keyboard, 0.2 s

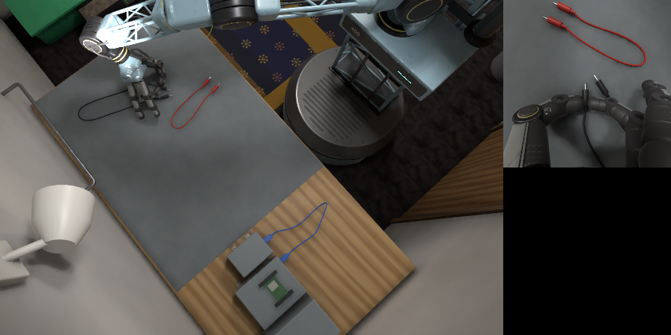R -325 1198 532, 49 84 -24, -29 -10 -95, 5, tips 0 -17 157, 30 102 173, 0 11 159, -30 119 161. Camera 1207, 0 98 20, 100 0 0

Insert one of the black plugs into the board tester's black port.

> x5 thumb 0 2 0 index 0 -1 0 middle 0 -1 -1 ring 0 -2 1
